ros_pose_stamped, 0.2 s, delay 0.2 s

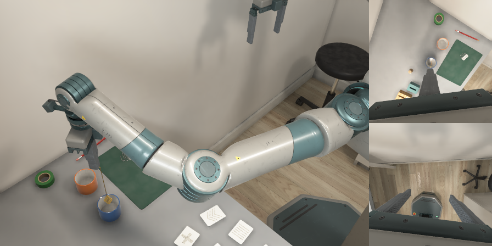R 602 17 1035, 0 0 -100, 0 -100 0, 128. L 394 824 1009, -1 0 -100, 74 -67 0, 0. Camera -267 983 1825, 58 -40 -71, -56 -83 2
right_pose: {position: {x: 0.6025, y: 0.0167, z: 1.0352}, orientation: {x: 1.000, y: -0.001, z: -0.001, w: 0.001}}
right_gripper: {position: 0.1280}
left_pose: {position: {x: 0.3940, y: 0.8239, z: 1.0093}, orientation: {x: -0.913, y: -0.407, z: 0.002, w: 0.001}}
left_gripper: {position: 0.0000}

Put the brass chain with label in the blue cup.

right_pose: {position: {x: 0.6025, y: 0.0169, z: 1.0351}, orientation: {x: 1.000, y: -0.001, z: 0.000, w: 0.001}}
left_pose: {position: {x: 0.3939, y: 0.8230, z: 0.9479}, orientation: {x: -0.913, y: -0.408, z: 0.002, w: -0.001}}
left_gripper: {position: 0.0002}
